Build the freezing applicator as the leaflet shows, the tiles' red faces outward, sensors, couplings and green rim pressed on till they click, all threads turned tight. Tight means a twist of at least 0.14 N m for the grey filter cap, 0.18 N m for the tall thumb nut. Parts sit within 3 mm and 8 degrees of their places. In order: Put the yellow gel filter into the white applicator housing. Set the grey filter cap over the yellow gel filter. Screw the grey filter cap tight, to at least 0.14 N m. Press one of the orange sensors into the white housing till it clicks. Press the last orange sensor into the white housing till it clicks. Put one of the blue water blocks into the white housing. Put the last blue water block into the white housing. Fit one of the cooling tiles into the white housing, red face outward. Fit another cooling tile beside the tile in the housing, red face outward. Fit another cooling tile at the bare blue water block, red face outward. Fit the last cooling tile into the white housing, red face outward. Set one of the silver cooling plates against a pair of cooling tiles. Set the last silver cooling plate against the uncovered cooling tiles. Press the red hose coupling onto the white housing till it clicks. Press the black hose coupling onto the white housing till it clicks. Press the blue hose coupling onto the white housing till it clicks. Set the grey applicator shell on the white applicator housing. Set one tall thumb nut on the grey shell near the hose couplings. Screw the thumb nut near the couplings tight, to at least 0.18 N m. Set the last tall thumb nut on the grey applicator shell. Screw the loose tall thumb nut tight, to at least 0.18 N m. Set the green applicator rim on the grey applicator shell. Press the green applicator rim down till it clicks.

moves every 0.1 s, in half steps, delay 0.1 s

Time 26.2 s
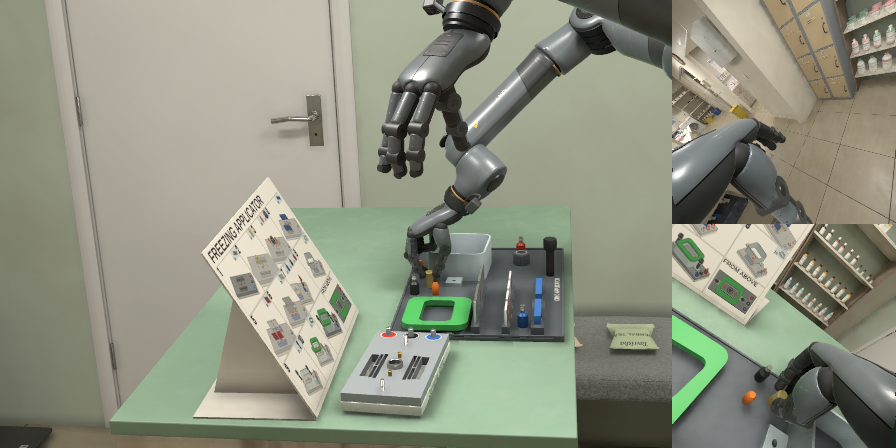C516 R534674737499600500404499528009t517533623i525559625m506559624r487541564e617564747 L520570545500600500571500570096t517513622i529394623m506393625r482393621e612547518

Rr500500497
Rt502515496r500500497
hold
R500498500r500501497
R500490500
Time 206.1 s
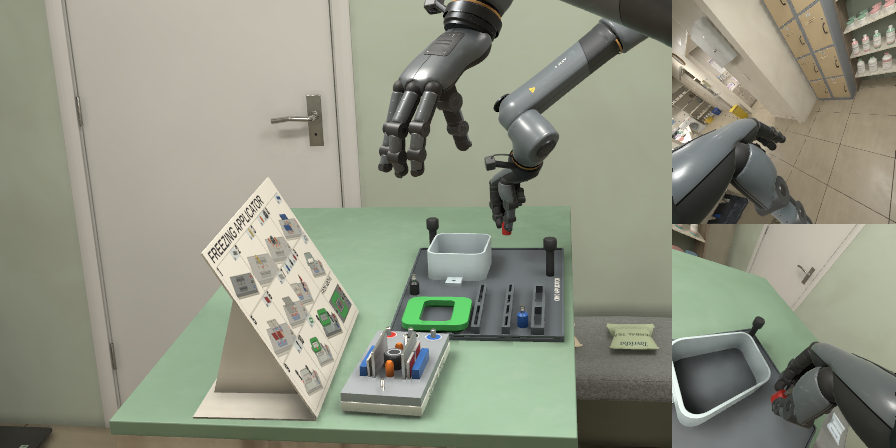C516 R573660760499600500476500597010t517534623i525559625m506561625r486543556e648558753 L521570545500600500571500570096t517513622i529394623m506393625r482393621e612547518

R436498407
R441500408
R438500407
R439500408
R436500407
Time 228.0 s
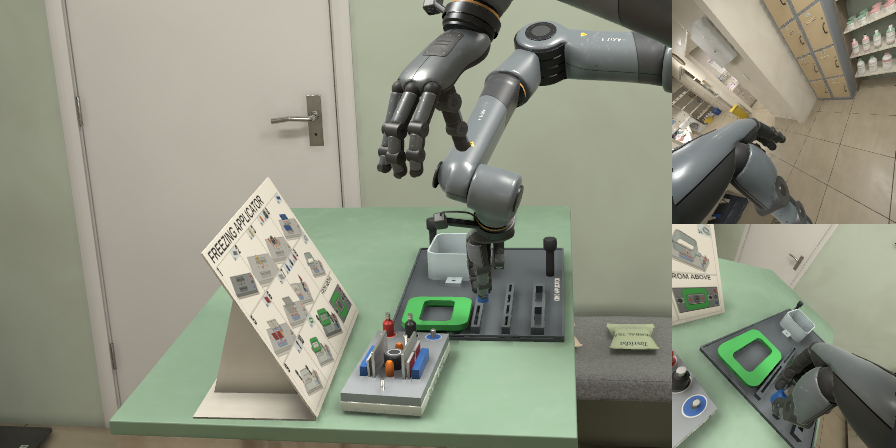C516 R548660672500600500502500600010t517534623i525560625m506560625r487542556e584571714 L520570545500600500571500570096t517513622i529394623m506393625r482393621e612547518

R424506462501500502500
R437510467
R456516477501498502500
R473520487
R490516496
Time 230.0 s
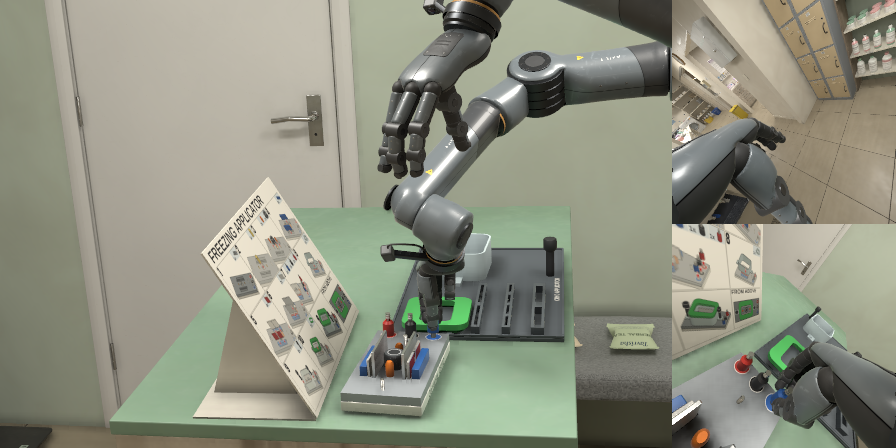C516 R528668663498600502502498600010t517534623i525560625m506560624r487542556e578580696 L521570545500600500571500570096t517513622i529394623m506393625r482393621e612547518

R500528500t505536483m500483491r500501500
R501532502
R501536502t505536482m500484492
R501530502
R501530502
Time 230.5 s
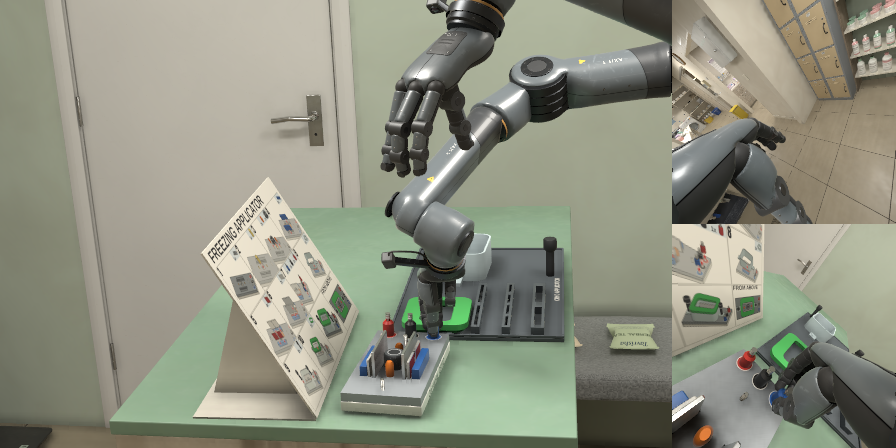C516 R528671662497600502502498600008t517534623i525559624m506559623r486543557e578582694 L521570545499600500571500570096t517513622i529394623m506393625r482393621e612547518

hold
hold
R501514502
R501500502
R501496502
R501494502
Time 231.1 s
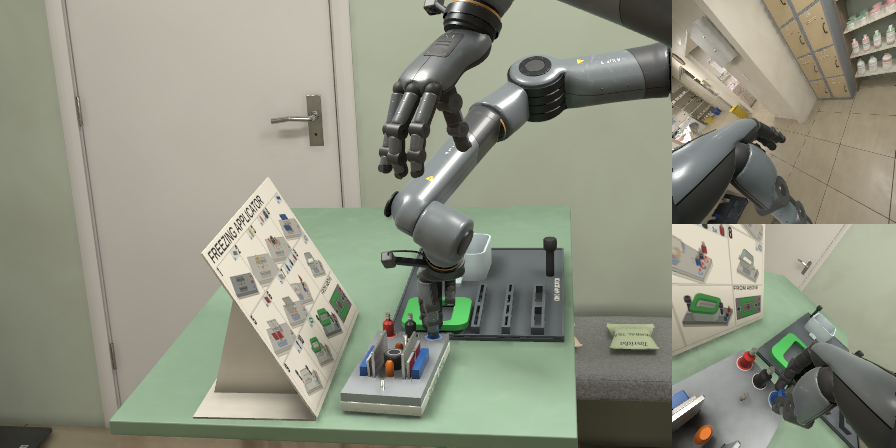C516 R528670662498600502502498600009t517534623i525559624m506559624r486543557e578582695 L520570545500600500571500570096t517513622i529394623m506393625r482393621e612547518

hold
R501494502
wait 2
R501496502t502519493i499490497m500491496
R501498502t501500500i500500501m500499500
Rt500499500i500501500m500501500
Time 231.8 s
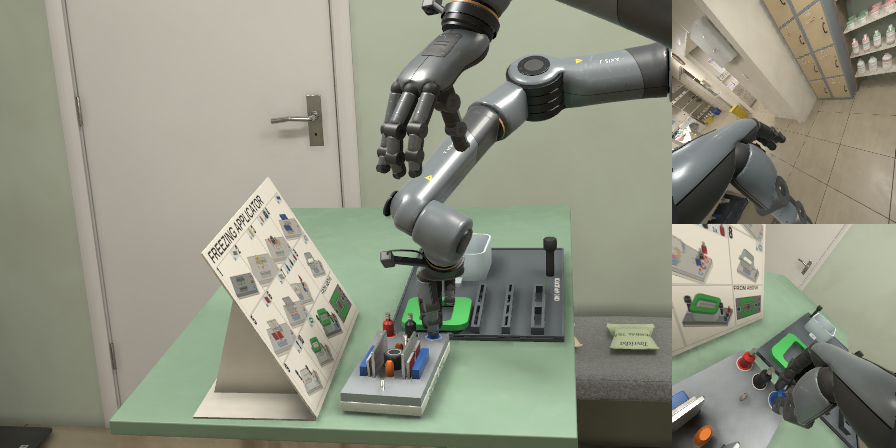C516 R528670662499600502502498600009t516534623i525559624m506560624r486543557e578582695 L520570545500600500571500570096t517513622i529394623m506393625r482393621e612547518

R500496500t500499500i500502500m500502500
R500480500t500500499i500502499m500502499
R501460502t500499499i500503499m500503499
R506448515500494500500t500492500i501508500m500508500r500499504
R511446532501486497500t500487500i501513500m500514501r500498506
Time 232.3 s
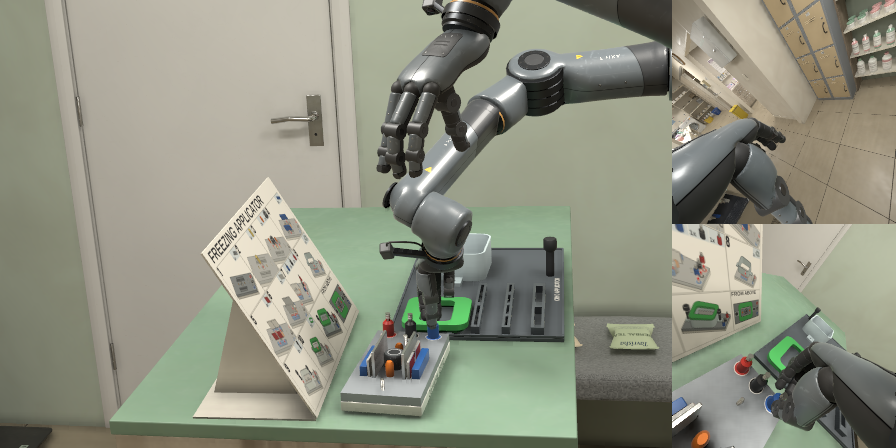C516 R528666663498600502502498600015t517531623i525562624m506562623r486543557e578579696 L520570545500600500571500570096t517513622i529394623m506393625r482393621e612547518

R514458561501476497500t500484500i502516500m500517501r500498507
R520472585499468498500t500483500i502518500m500518500r500499505
R523486599499464498500t500482500i502518500m500518500r500499504
R523492599499462498500t500482500i502517500m500518500
R524498596500462500500t500482499i501514500m500517500
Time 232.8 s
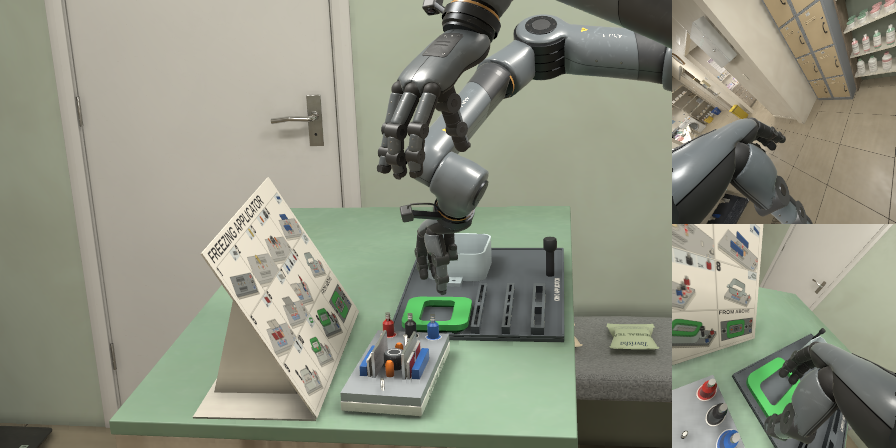C516 R532656680499600502478498598062t517508623i527587625m506587624r487540565e585567716 L520570545500600500571500570096t517513622i529394623m506393625r482393621e612547518

R523500594500462500500t500485498i501511500m500514500
R524500596501462497500e573470574
R522498597499462498500i501505499
R522498595500464500500
R525500598500464500500
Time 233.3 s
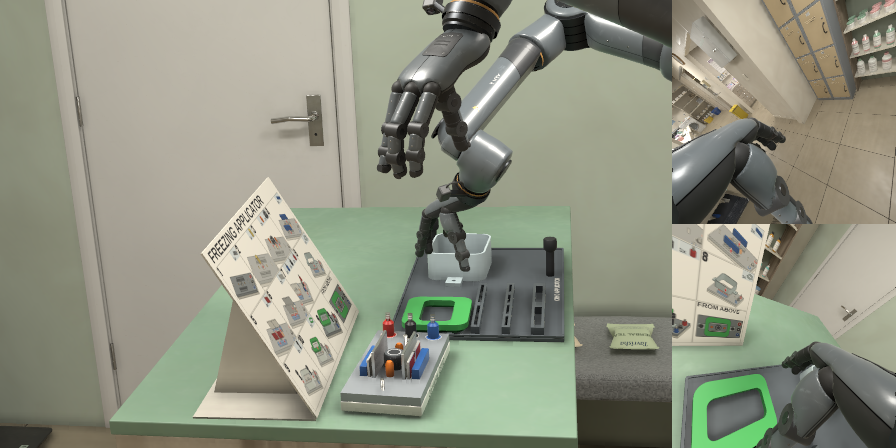C516 R538656706499600501445499583096t516488622i529604624m506607625r487540566e604559738 L520570545500600500571500570096t517513622i529394623m506393625r482393621e612547518

R525500598500462500500
R525500598500462500500
R522500597500464500500
R522500597499464498500
R524502596497462499500
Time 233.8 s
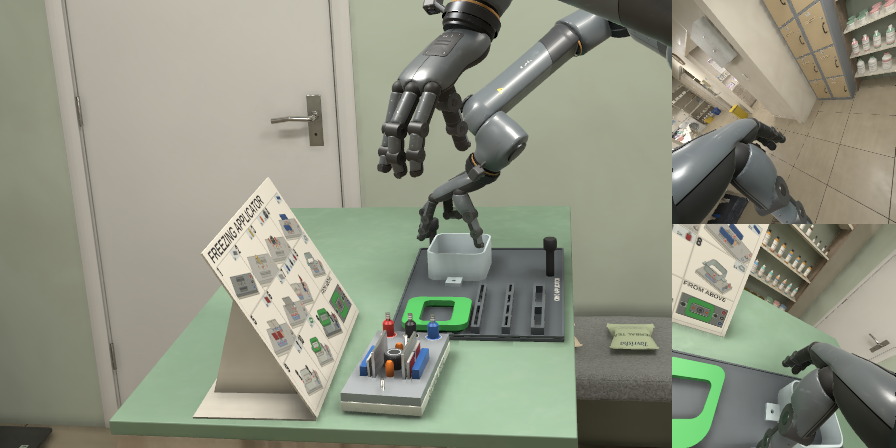C516 R544656732500600501419499559096t516488622i529606624m506607625r487540566e630557751 L520570545500600500571500570096t517513622i529394623m506393625r482393621e612547518

R523506592498464501500
R521512582500468500500
R515516569500472500500
R509522548499480503500
R506526530501490502500
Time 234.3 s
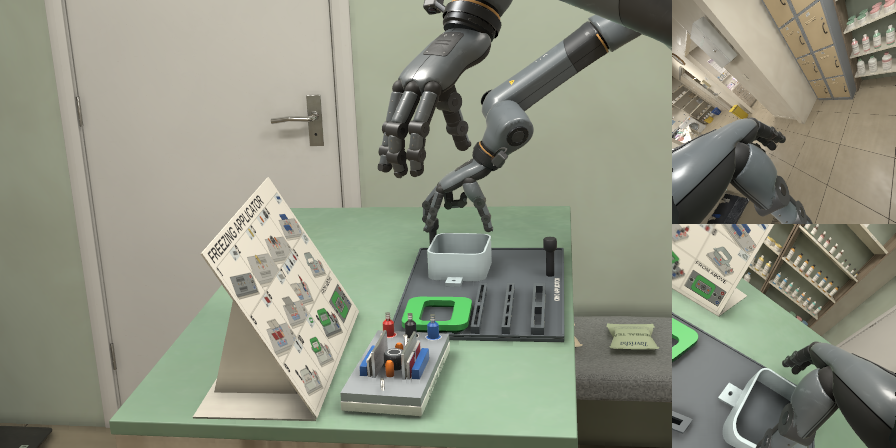C516 R550658754501600500405501531096t516488622i529606624m506607625r487540566e644558753 L521570545500600500571500570096t517513622i529394623m506393625r482393621e612547518

R503520512500496500500
R501510502
hold
R500500500
hold
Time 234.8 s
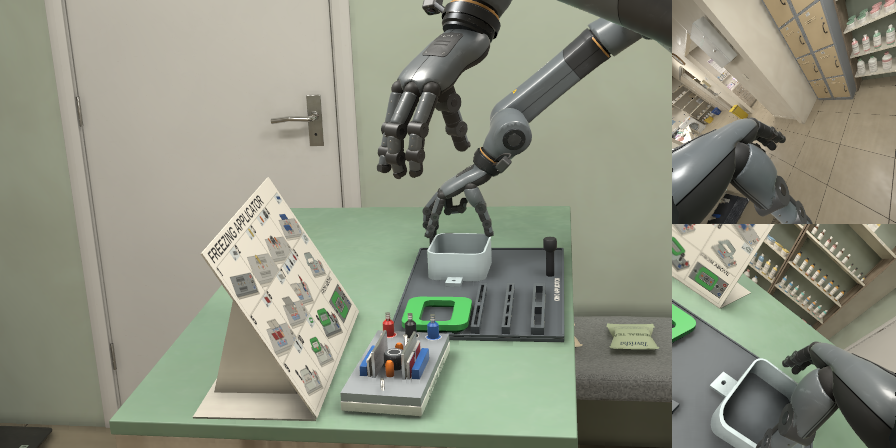C516 R551662758500600499404500527096t516488622i529606624m506607625r487540566e643559754 L520570545500600500571500570096t517513622i529394623m506393625r482393621e612547518

hold
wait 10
Rt500497499i500504498m500501499r500500501
Rt500489496i501512494m500508496r500499511
Rt500483491i502518489m500514491r499522539
Rt500480486i502521484m500515489r495566545
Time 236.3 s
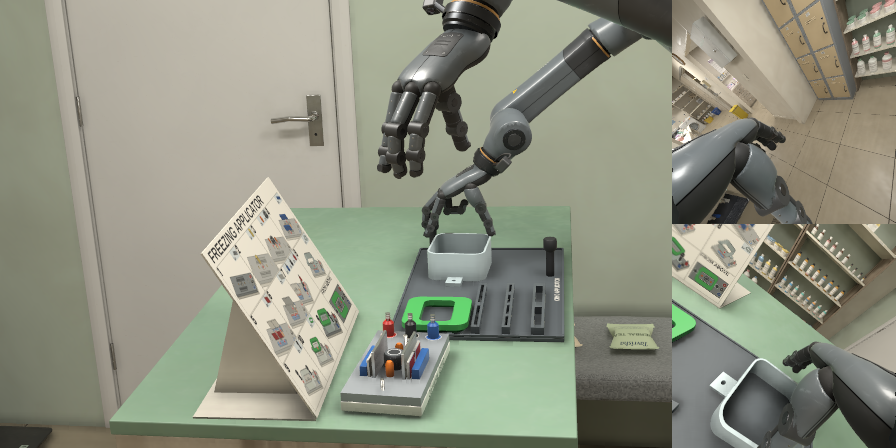C516 R551662758500600499404500527096t516481619i530610622m506612622r487539574e643559754 L520570545500600500571500570096t517513622i529394623m506393625r482393621e612547518

Rt501486489i502516487m500515488r493584524
Rt501493493i501510490m500511491
Ri500504496
Rt500499499m500503498r499512493
R500502500t500502502i499495504m500498502r500502500
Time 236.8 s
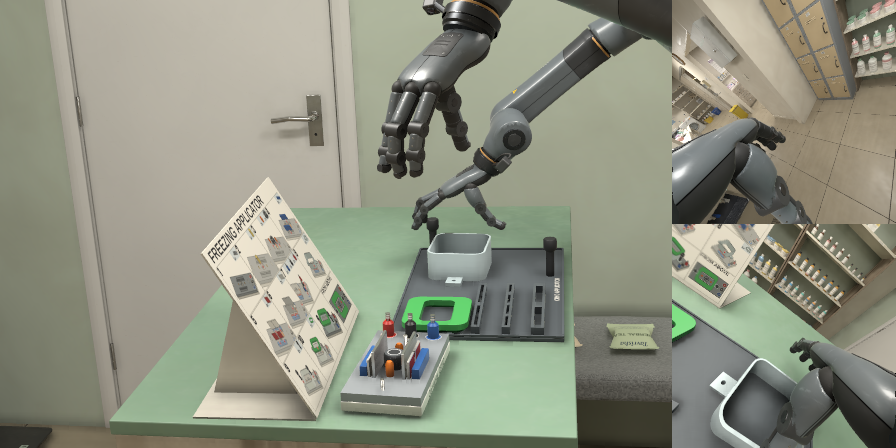C516 R551662758500600499404500527096t517464606i532630607m506630608r480624608e643559754 L520570545500600500571500570096t517513622i529394623m506393625r482393621e612547518

R502518499i500497502m500499500
R502536499t499510507i500493504m500497501
R500540500t500503502i500498502m500497503
R499532498t500507504i500494504m500497503
R500518500t500498498i500501500
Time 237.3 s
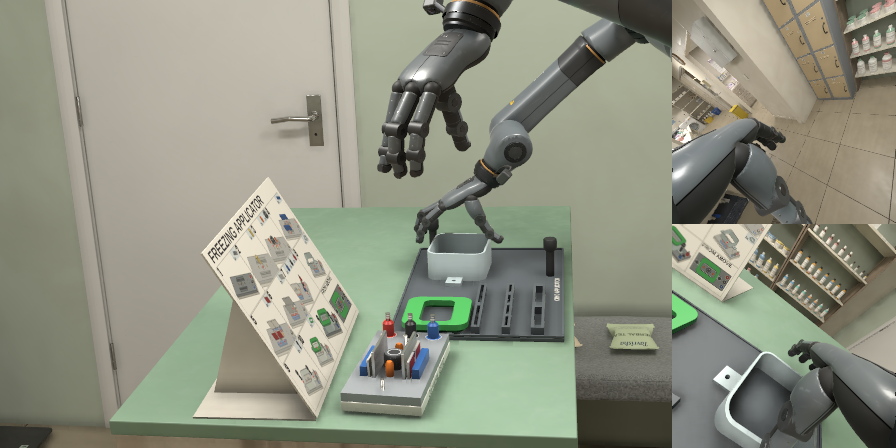C516 R551669758500600499404500527096t517469611i531624611m506627610r480626608e639561753 L520570545500600500571500570096t517513622i529394623m506393625r482393621e612547518

hold
R502500499
hold
R500500500t500501502i500497502m500499502r500499502
Rt500504505i499494504m500496504r500496504
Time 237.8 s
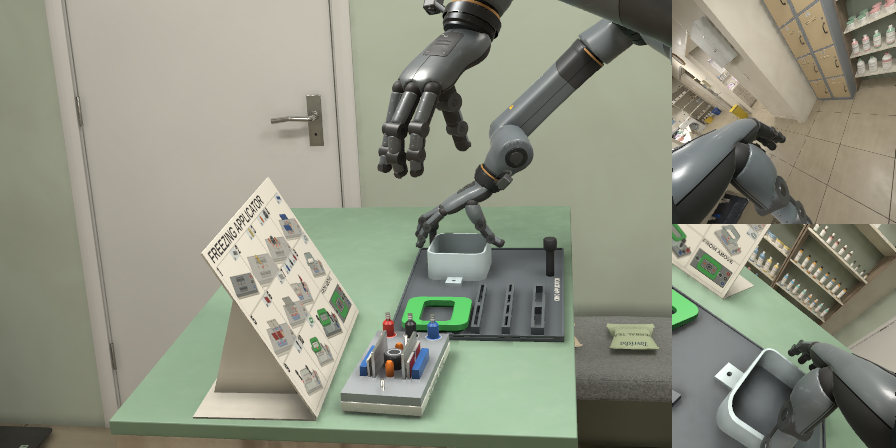C516 R551670758500600499404500527096t517468610i531625611m506626611r480626608e637562753 L521570545500600500571500570096t517513622i529394623m506393625r482393621e612547518

Rt500504505m500496504r501495504
Rt500504504i499496504m500495504r501494504
Rt500503502i500497503m500494504r501494504
Rt500503501i499495504m500494504r501495504
Rt500502500i499493504m500494503r501495503
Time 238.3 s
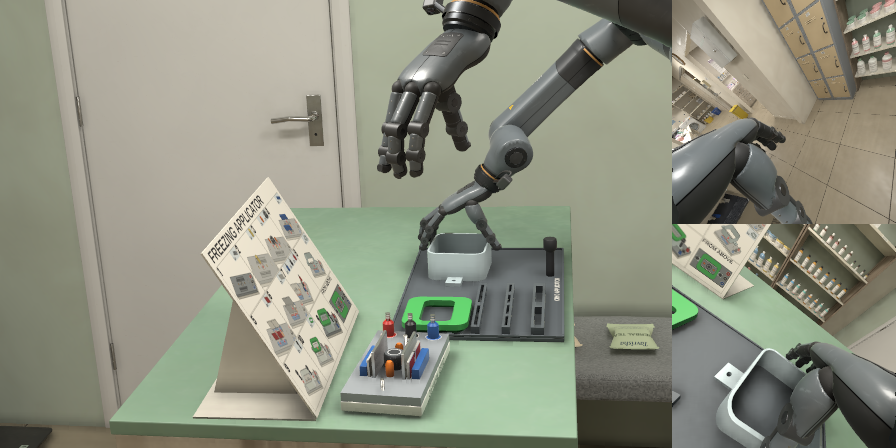C516 R551670758500600500404500527096t517474616i530618617m506618618r481618615e637562753 L520570545500600500571500570096t517513622i529394623m506393625r482393621e612547518

Rt500503500i499493504m500495503r501494503
Rt500504501i499493504m500495503r501494503
Rt500505502i500499500m500496503
Rt500505503m500495503r500496502
Rm500495502r500496502
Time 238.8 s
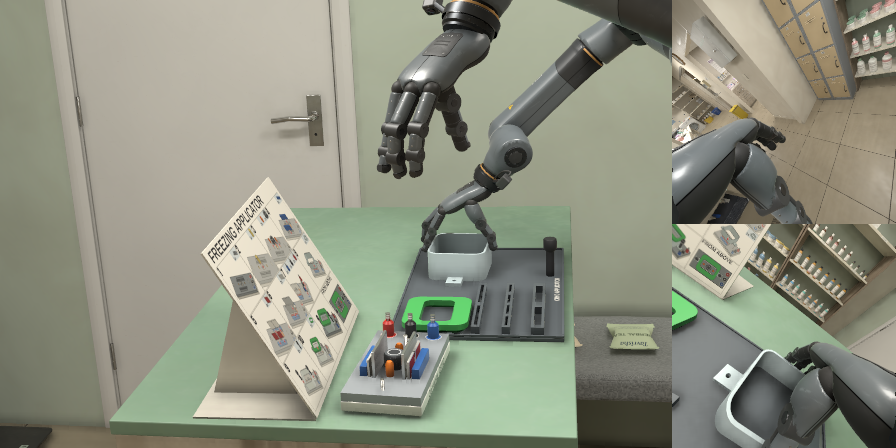C516 R551670758500600500404500527096t517480618i530612620m506611623r482610619e637562753 L520570545500600500571500570096t517513622i529394623m506393625r482393621e612547518

Rt500499500m500499500r500501500
Rt500506502i500496502m500498500r500499500
Rt500513503i500492503m500496500r500498501
Rt500518504i499490503m500493501r500497501
Ri499490503r500496501
Rt499513504m500492502r500495502
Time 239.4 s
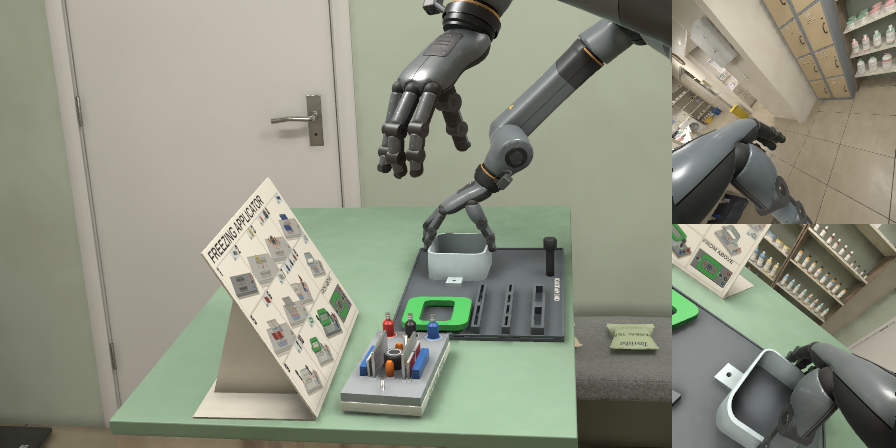C516 R551670758500600500404500527096t517484620i530611620m506610623r482611619e637562753 L520570545500600500571500570096t517513622i529394623m506393625r482393621e612547518

Rt499513503
hold
hold
R500492500r500494502
R500480500
R497454497
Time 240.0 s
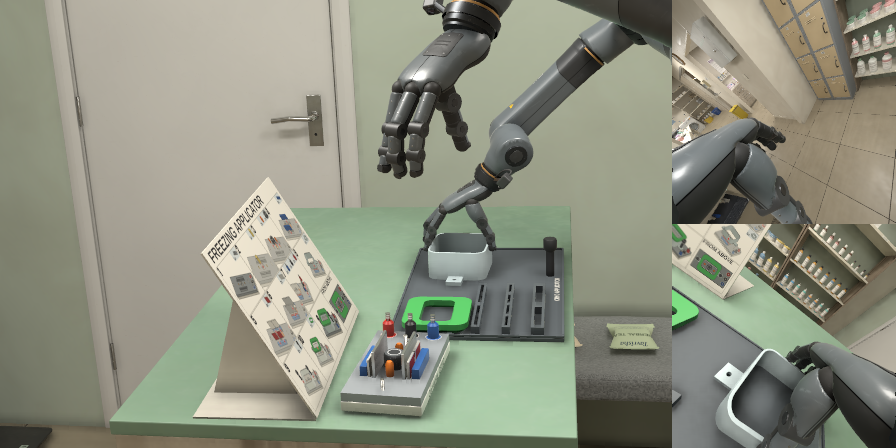C516 R551669758500600500404500527096t517484620i530611620m506610623r482610620e638562753 L520570545500600500571500570096t517513622i529394623m506393625r482393621e612547518

R496428491
R493412473
R486408454
R476422432
R471442414
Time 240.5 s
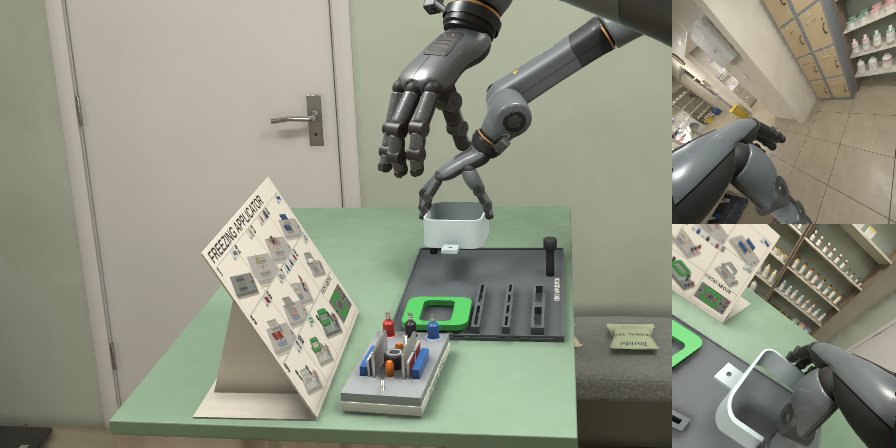C516 R549649751499600500404500527096t517484620i530611620m506610623r482610620e647557753 L521570545500600500571500570096t517513622i529394623m506393625r482393621e612547518

R467466403
R465482398
R465492393
R467498393e427494485
R468500394
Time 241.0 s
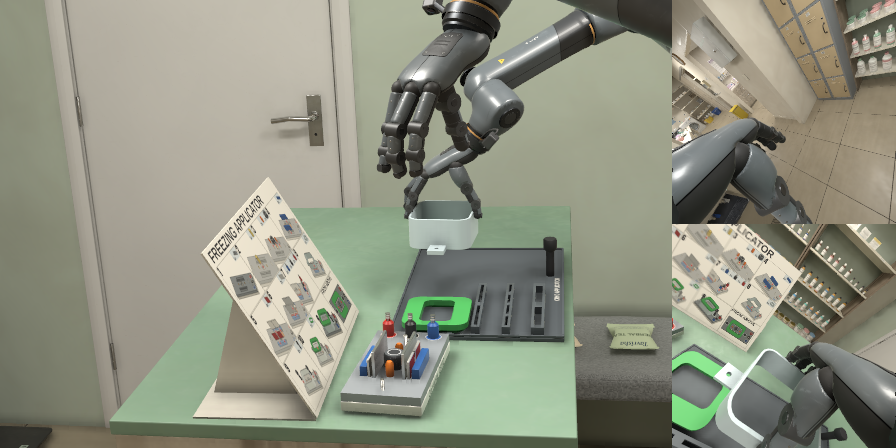C516 R540643724500600499404500527096t517484620i530611620m506610623r482610620e638556752 L520570545500600500571500570096t517513622i529394623m506393625r482393621e612547518

R466496395
R466500395
R466498395t499512503i500490504
R468498394e416498452
R468498394
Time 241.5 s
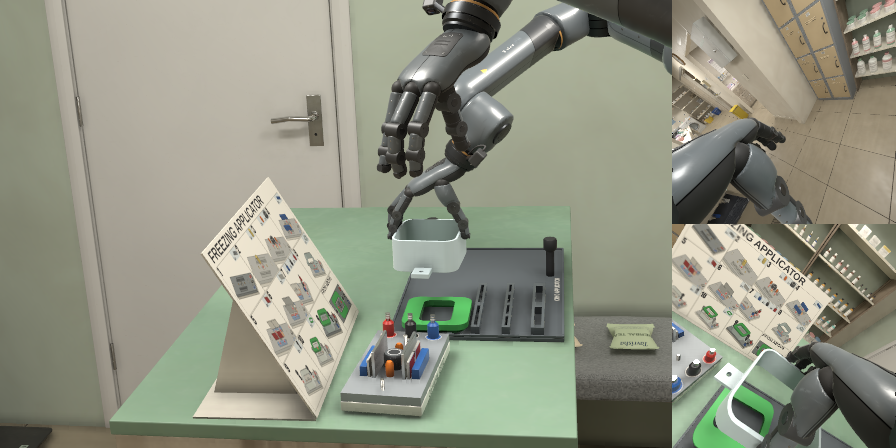C516 R531643696500600500404500527096t517484620i530611621m506610623r482610620e617556745 L520570545500600500571500570096t517513622i529394623m506393625r482393621e612547518

R466498395
R467500393
R468500394500502500500
R468498394
R466500397
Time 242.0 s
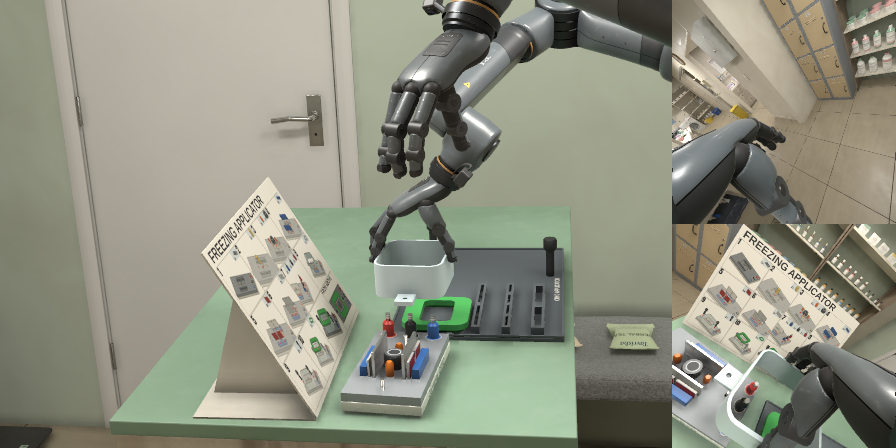C516 R521643668501600500404501528096t517483620i530611621m506610624r482610620e596557728 L520570545500600500571500570096t517513622i529394623m506393625r482393621e612547518

R468504394
R470514400
R470524406
R475538424
R482546447499500503500
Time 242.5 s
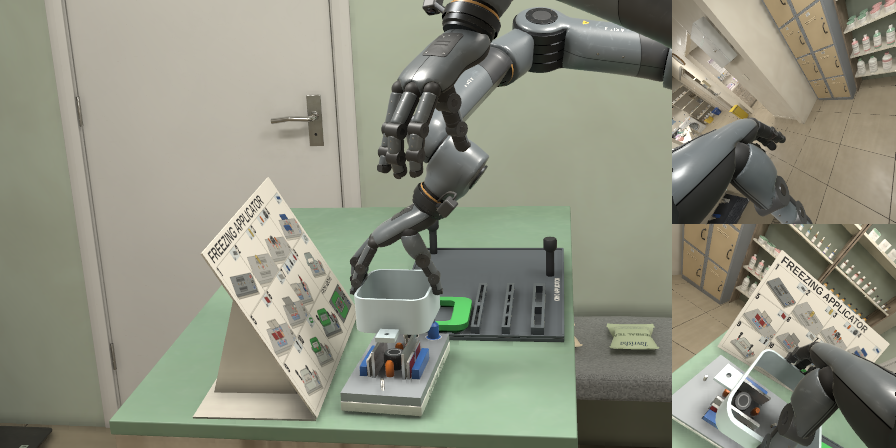C516 R513647641501600500404501528096t517483620i530611621m506610624r482610620e582564706 L520570545500600500571500570096t517513622i529394623m506393625r482393621e612547518

R490548471
R496538491
R500524500
R501508502
hold
